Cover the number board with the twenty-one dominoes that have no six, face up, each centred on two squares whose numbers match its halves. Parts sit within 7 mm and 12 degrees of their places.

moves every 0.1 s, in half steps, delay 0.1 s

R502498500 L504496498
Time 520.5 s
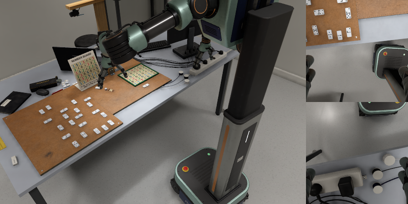C541 R585727619500600500417500445126t500425646i512574647m488574647e629663553 L444684506500600500583500555126t500575645i512426647m488426647e470601435

R510504493498500500500 L494496502502500502500
R521510481496500498500 L478494505504500504500
R536518464494500496500 L459490510508500504500
R551526451490500495500 L439486514512502507500
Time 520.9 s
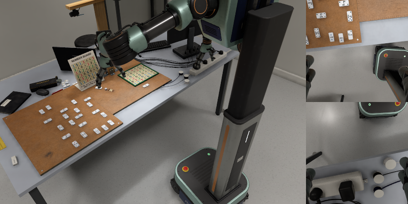C541 R589729615502600497417500445126t500425646i512574647m488574647e632663550 L439684508498600503583500555126t500575645i512426647m488426647e471604436

R562532440488500493500 L427484518515502511500
R564536436488500493500 L419482517517502513500
R566536432490500493500 L417482515517502513500
R568534430490500493500 L415482515515502511500
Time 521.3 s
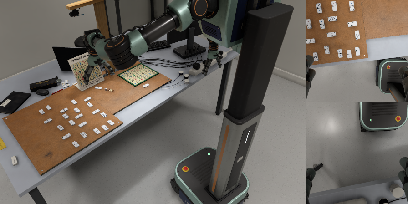C541 R602737601507599489417500445126t500425646i512574647m488574647e641663542 L421680512491598515584500554126t500575645i512426647m488426647e471609438

R568536426488500495500 L413482515517502513500
R568536426490500495500 L413482513517502513500
R566536430492500496500 L413484511517504515500
R564536428492502498500 L413486515519506515500
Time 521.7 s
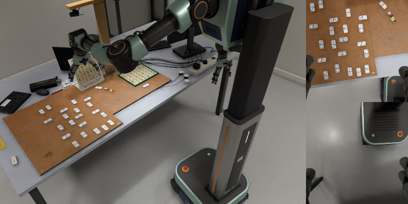C541 R617745585511598482417499445126t500425646i512574647m488574647e652661533 L402677515483595528586500552126t500575645i512426647m488426647e471617446

R564536428494502498500 L417490517519506515500
R566538428 L423494521517508515500
R564540428 L441498521513508513500
R566540426500502502500 L463500520512506509500
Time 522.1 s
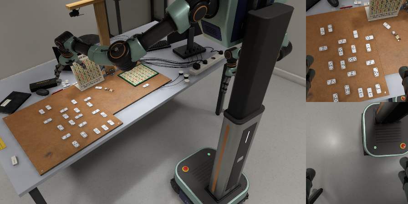C541 R630753569512597480416499446126t500425646i512574647m488574647e662656524 L385676520477589541588501547126t500575645i512426647m488426647e469622459

R566542428502504504500 L481500513506504506500
R566544428506504504500
R564544430510504507500
R568546428514506507500
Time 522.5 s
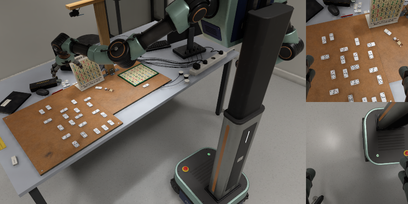C541 R644763554508598483415498448126t500425646i512574647m488574647e670650516 L382677522476587543589502545126t500575645i512426647m488426647e468623462

R566542434518506507500
R564538440519506509500
R551530453519504509500
R540520464516502507500
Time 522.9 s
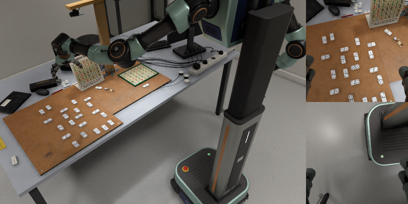C541 R657771541502600496413499451126t500425646i512574647m488574647e675644509 L382677522476587543589502545126t500575645i512426647m488426647e468623462

R523510481510502505500
R510502495
hold
hold
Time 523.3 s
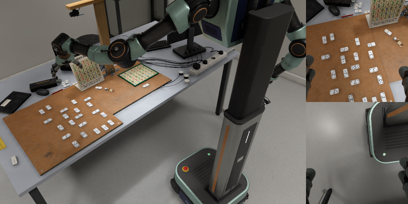C541 R660772539500600500412500452126t500425646i512574647m488574647e676643508 L382677522476587543589502545126t500575645i512426647m488426647e468623462

hold
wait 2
L504494500
hold
hold
